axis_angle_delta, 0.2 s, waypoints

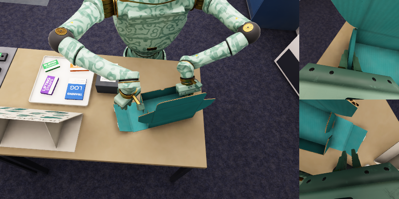R 556 -204 896, -2 -6 -100, 63 -78 3, 16. L 557 111 794, 62 8 -78, 7 -100 -5, 10. Base. Camera 971 -241 1745, -44 15 -88, 20 98 6

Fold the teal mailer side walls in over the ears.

right position: 0.7 -3.5 0.0; rotation: 0.10 -0.09 -0.99 20.7
left position: 0.1 0.3 -0.9; rotation: 0.91 0.21 0.37 2.8; gripper: 0.7
base: 0.0 0.0 0.0
